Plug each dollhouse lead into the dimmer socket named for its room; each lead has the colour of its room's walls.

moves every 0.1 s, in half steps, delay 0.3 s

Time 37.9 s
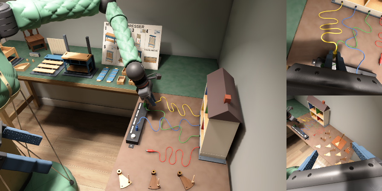C539 R454584317572565522554466423110e327601230 L515679460545589498488504401011e446584571

L463498466494496464500
L463502466493496462500
L464504468495496461500e518554464
L469510472496498463500e518552461
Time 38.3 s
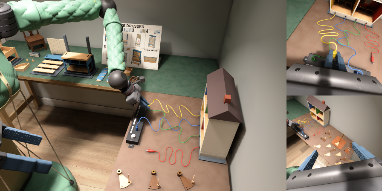C539 R454584317572565522554466423110e327601230 L507678452568574497491504400011e446591569

L474516476494498464500e516554460
L480522486495498468500
L489520493496496474500
L495514499497498483500
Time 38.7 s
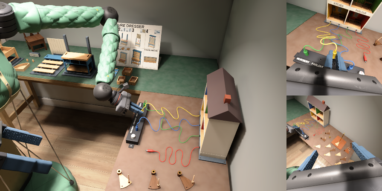C539 R454584317572565522554466423110e328601230 L500679445585552496495502400011e449602563

L498508501499500491500
hold
L499500503
hold
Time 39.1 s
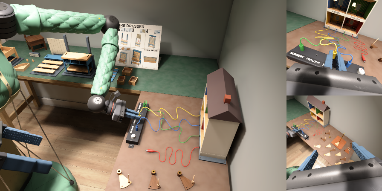C539 R454585317572565522554466423110e328601230 L497684442594535497497500400011e450611558

hold
L499502503
L499506503
L498508501
L498506501
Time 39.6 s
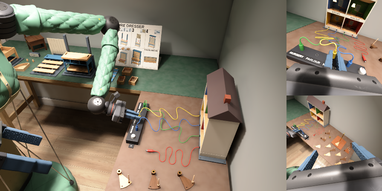C539 R454585317572565522554466423110e328601230 L497685443594534497496500400011e450612558

L497506502
L497508502
L498512501
L498514501
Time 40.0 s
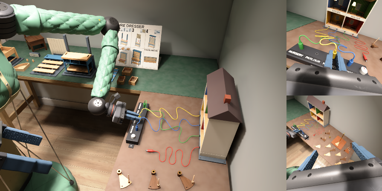C539 R454585317572565522554466423110e328601230 L497687443594534497496500400011e450613558

L498516501
L498520501
L499518503
L499522503500500504500
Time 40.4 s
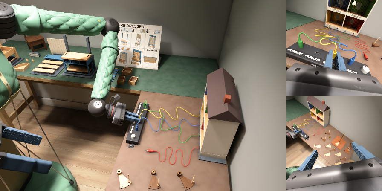C539 R454584317572565522554466423110e328601230 L497689443594533497497500400011e450614557

L499522503
hold
L499510503
L499502503
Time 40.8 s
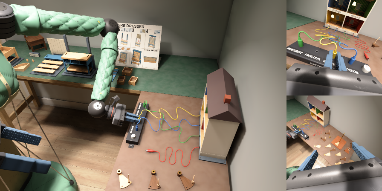C539 R454584317572565522554466423110e328602230 L497690443595531497497500400012e450616556

L499498503
L498494501
hold
hold
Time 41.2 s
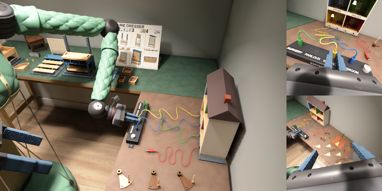C539 R454585316572565522554466423110e328602230 L497690443595532497497500400011e450615557

hold
hold
L498496501500500500500
hold
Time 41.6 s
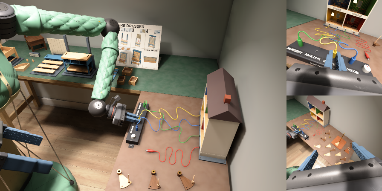C539 R454585317572565522554466423110e328601230 L497690443594534497497500400011e450615557

hold
hold
L497496502499500498519
hold
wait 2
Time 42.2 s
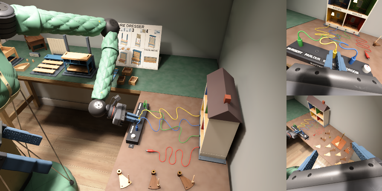C539 R454584317572565522554466423110e328601230 L497690443594535497497500400011e450615557

hold
L495496503
L489490502
L481480500500500504500
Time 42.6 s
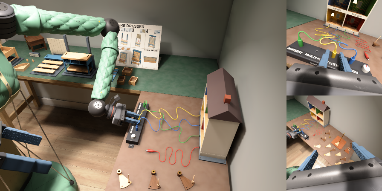C539 R454584317572565522554466423110e328601230 L497689443594534497497500400030e450615557

L472472496500500512500
L475466489501500521500
L481462481501500529500
L495462473503502536500
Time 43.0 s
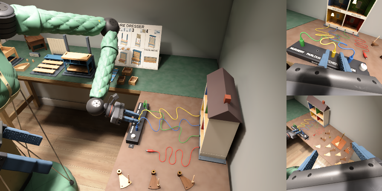C539 R454585317572565522554466423110e328601230 L494687442593537497497500400030e449614558

L504468467502502538500
L511470463502500538500e532456471
L512476462502500538500
L514480461501502537500
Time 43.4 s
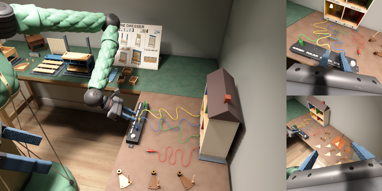C539 R454585317572565522554466423110e328601230 L492679437582557497496501400030e451608558

L517484462501502537500
L518486461502502538500
L518490461502500538500
L521492457502500538500
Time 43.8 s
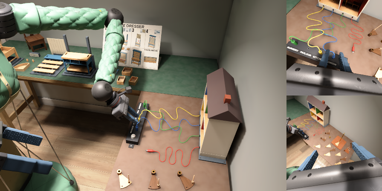C539 R454585316572565522554466423110e328601230 L495675428563577498495501400030e457600552

L520496460501502537500
L520496460501502537500
L519500463501502537500
L521504462502500538500
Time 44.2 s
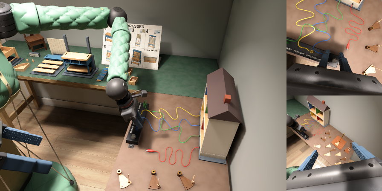C539 R454585317572565522554466423110e328601230 L500674419539592499494501400030e463595543

L523508460502500538500
L520514464503502536500
L520520467501502537500
L518524475501502537500e518526429
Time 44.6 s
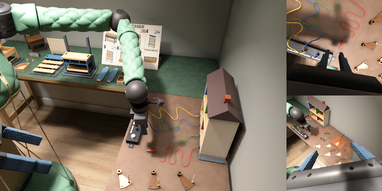C539 R454584317572565522554466423110e328601230 L505675410511599500493501400030e468595532

L515530482501500537500
L510526489502500531500
L504522495502500527500
L503514498501500518500
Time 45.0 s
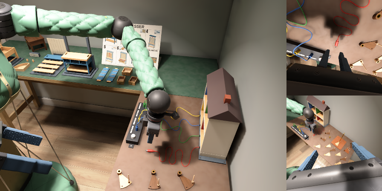C539 R454585316572565522554466423110e328601230 L509680403483599502491500400030e472599519

L501508502500500507500
L499502503
hold
hold
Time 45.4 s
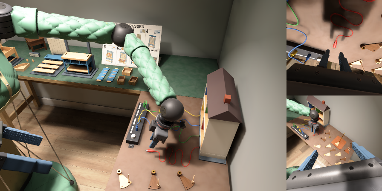C539 R454585317572565522554466423110e328601230 L511685401466594503491500400030e473605511

hold
L497516502500502500500
L495534503
L495550503
L495554503e497528476
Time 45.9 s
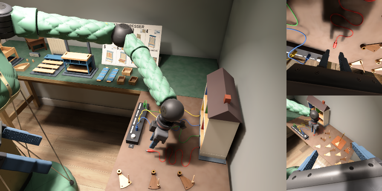C539 R454584317572565522554466423110e328601230 L511685402466594503491500400030e473605511

L497542502
L498522501
L497510502
hold
